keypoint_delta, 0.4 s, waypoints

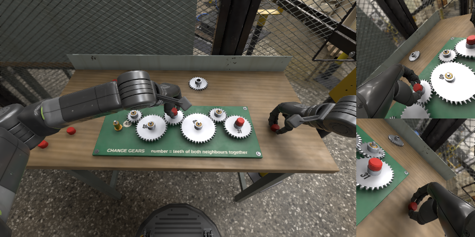R 345 476 311, 0 100 0, -12 0 99, 21, tips 15 27 125, 24 63 126, 6 63 126, -10 40 66, -21 39 60. L -15 429 346, 10 99 4, -38 7 -92, 16, tips 14 -30 124, 24 -60 125, 6 -61 125, -10 -43 56, -22 -42 51. Base. Head 0 50. Camera 481, 0 81 59, 100 0 0

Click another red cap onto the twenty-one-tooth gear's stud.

R500500500498501518503501483t501515496i499494498m500493497r500500497l501500497 L500497501506499513495501485t503474491i497513495m500511495r500501500l500500500 B500500500
